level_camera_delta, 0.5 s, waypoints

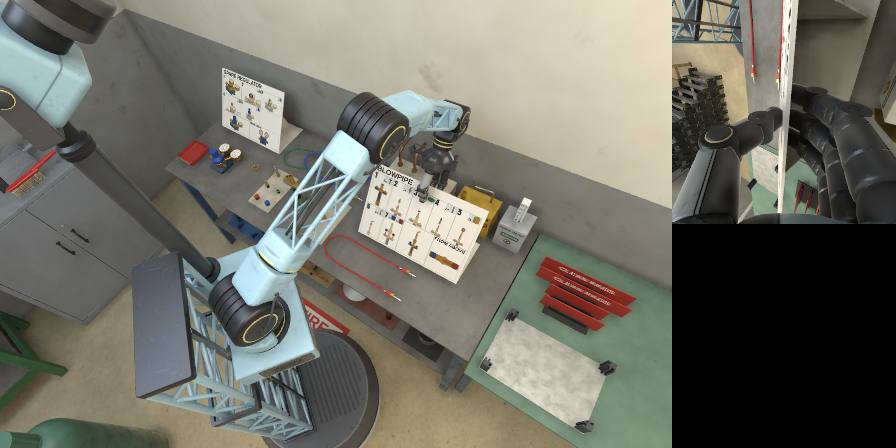R 146 1071 770, -30 87 -40, 52 50 69, 0, tips 0 -11 175, 30 9 178, 0 9 178, -30 9 178. Base. Camera 1344, -13 84 53, 99 15 0

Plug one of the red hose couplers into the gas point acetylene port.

R512437475499491501500t500531481i500481491m500481491r500481491 B500500500
